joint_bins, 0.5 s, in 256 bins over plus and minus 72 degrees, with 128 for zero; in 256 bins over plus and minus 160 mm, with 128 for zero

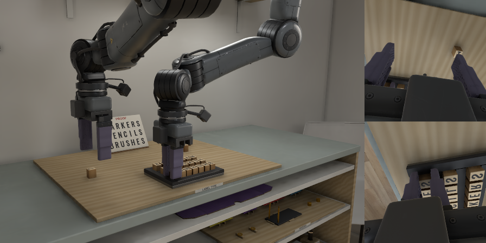R joints 9 8 -78 82 -36 -73 23, 139 66 41, 0 0 -100, 100 1 0, 19. L joints -34 0 -9 114 30 -79 68, 220 226 104, 0 0 -100, 100 0 0, 94. Torso joints 761. Base. Camera -478 503 296, 79 -59 -17, -60 -80 0

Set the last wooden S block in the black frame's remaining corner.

126 129 131 132 125 125 128 78 128 128 128 128 128 128 128 255 128 128 128 128
